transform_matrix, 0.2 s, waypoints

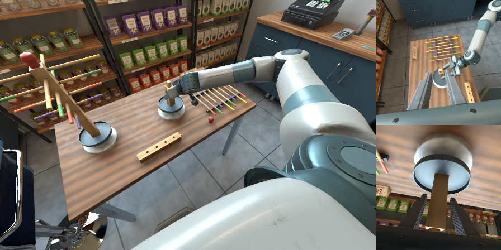R 713 -257 901, 70 11 -70, -16 99 -1, 54. L 703 -94 1341, 6 -64 -76, -99 -10 0, 30. Base. Camera 123 -39 1421, 54 -30 -79, -49 -87 0
right matrix: -0.694 -0.160 0.702 0.713 -0.119 0.987 0.107 -0.257 -0.710 -0.010 -0.704 0.901; gripper: 0.054
left matrix: 0.078 -0.995 0.064 0.703 -0.760 -0.101 -0.642 -0.094 0.645 0.001 -0.764 1.341; gripper: 0.030
base: 0.000 0.000 0.000

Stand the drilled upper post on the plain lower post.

right matrix: -0.694 -0.160 0.702 0.708 -0.120 0.987 0.107 -0.257 -0.710 -0.010 -0.704 0.909
left matrix: 0.078 -0.995 0.064 0.702 -0.760 -0.101 -0.642 -0.094 0.645 0.001 -0.764 1.341
